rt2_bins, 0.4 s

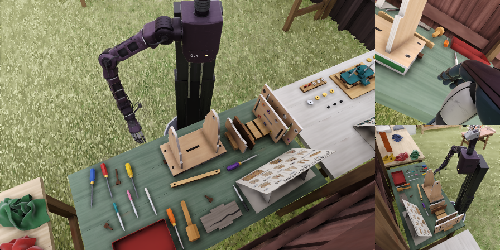R 299 -333 71, 13 28 -95, 95 25 20, 81, tips 12 -11 103, 17 89 104, 3 89 105, -11 90 102, -24 88 86. Base. Camera 950 -119 1300, -49 4 -87, 5 100 1

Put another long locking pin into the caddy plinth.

0 132 153 131 167 120 85 0 128 133 129 128 126 129 128 126 128 128 126 128 128 128 129 128 128 128
